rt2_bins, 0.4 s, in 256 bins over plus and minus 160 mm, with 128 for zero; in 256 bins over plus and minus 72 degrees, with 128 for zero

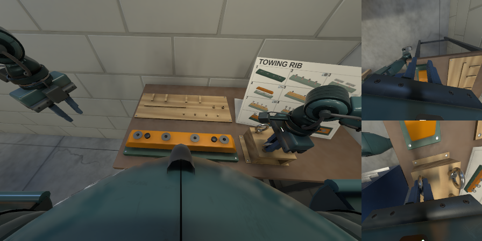R 293 -311 947, 0 0 -100, 100 -6 0, 9. L 364 355 1037, 0 -1 -100, 91 -40 0, 26. Base. Head 0 52. Camera 104 0 1337, 62 0 -79, 0 -100 0

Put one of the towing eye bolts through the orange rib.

0 128 128 135 128 128 128 255 128 128 128 128 128 129 195 128 128 128 128 128
